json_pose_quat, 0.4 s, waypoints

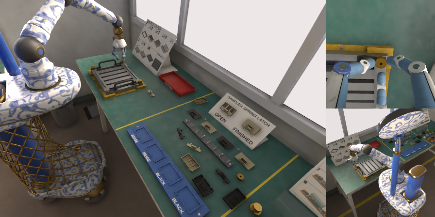R 557 237 65, 1 0 -100, 89 -45 1, 27, tips 0 -21 145, 22 9 146, -16 12 145. Base. Camera 147 -963 677, 42 63 -66, 85 -52 6
{"arm": {"position": [0.557, 0.237, 0.065], "rotation": [0.003, 0.850, 0.526, 0.004], "gripper": 0.027, "thumb": [0.000, -0.021, 0.145], "index": [0.022, 0.009, 0.146], "middle": [-0.016, 0.012, 0.145]}, "base": [0.000, 0.000, 0.000]}

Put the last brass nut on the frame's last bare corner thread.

{"arm": {"position": [0.559, 0.163, 0.094], "rotation": [0.004, 0.852, 0.523, 0.004], "gripper": 0.032, "thumb": [0.000, -0.023, 0.146], "index": [0.021, 0.011, 0.146], "middle": [-0.020, 0.012, 0.147]}}
